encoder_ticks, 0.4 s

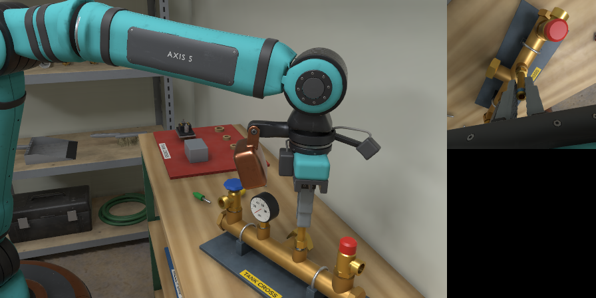R joints 23 17 82 0 81 169, 768 -305 149, 0 0 -100, -22 -98 0, 13. Camera 581 -829 494, 10 92 -39, 99 -11 0
2313,2243,2976,2047,2971,3975,13

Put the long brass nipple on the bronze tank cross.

2314,2244,2975,2047,2973,3951,26
